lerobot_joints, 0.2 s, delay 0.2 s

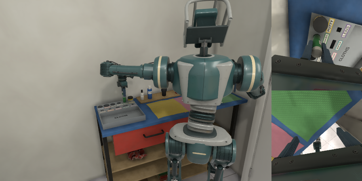R joints 48 23 -31 82 42 -115 28, 530 -221 102, 0 0 -100, 0 -100 0, 110. L joints 50 96 -66 95 93 -74 -57, 333 558 106, 0 -1 -100, -83 -55 1, 24. Torso joints 386. Base. Camera -948 68 685, 89 27 -37, 27 -96 -6
{"right_j1.pos": 47.9, "right_j2.pos": 22.6, "right_j3.pos": -31.2, "right_j4.pos": 82.5, "right_j5.pos": 41.7, "right_j6.pos": -114.6, "right_j7.pos": 27.7, "right_grip.pos": 100, "left_j1.pos": 50.0, "left_j2.pos": 95.7, "left_j3.pos": -65.9, "left_j4.pos": 95.2, "left_j5.pos": 92.7, "left_j6.pos": -74.2, "left_j7.pos": -56.7, "left_grip.pos": 22, "t1.pos": 386.0, "forward.pos": 0.0, "left.pos": 0.0, "turn_left.pos": 0.0}

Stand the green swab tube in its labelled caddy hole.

{"right_j1.pos": 47.9, "right_j2.pos": 22.6, "right_j3.pos": -31.2, "right_j4.pos": 82.5, "right_j5.pos": 41.7, "right_j6.pos": -114.6, "right_j7.pos": 27.7, "right_grip.pos": 100, "left_j1.pos": 49.2, "left_j2.pos": 95.2, "left_j3.pos": -66.8, "left_j4.pos": 94.8, "left_j5.pos": 92.4, "left_j6.pos": -72.5, "left_j7.pos": -56.7, "left_grip.pos": 19, "t1.pos": 386.1, "forward.pos": 0.0, "left.pos": 0.0, "turn_left.pos": 0.0}
